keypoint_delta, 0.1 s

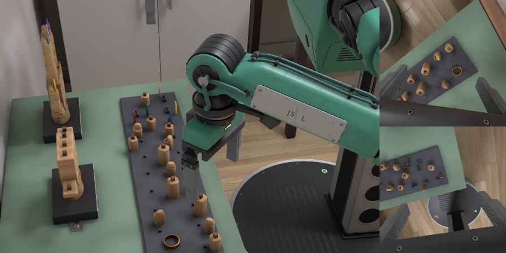R -91 544 1122, 0 100 0, -10 0 100, 110. L 36 627 670, 0 100 -2, -59 -2 -81, 110. Base. Camera 787, 0 62 79, 100 0 0

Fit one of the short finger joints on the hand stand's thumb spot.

R500500500 L500502496493501505507500494 B500500500
